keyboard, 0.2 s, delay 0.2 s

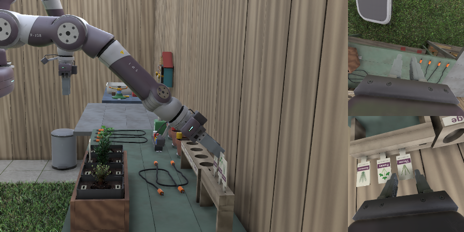R 130 290 1044, 77 63 9, -12 0 99, 47. L -458 232 1661, 0 100 1, -13 -1 99, 24. Base. Camera 495, 1 19 98, 100 -4 0

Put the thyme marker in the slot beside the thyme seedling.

R> x4
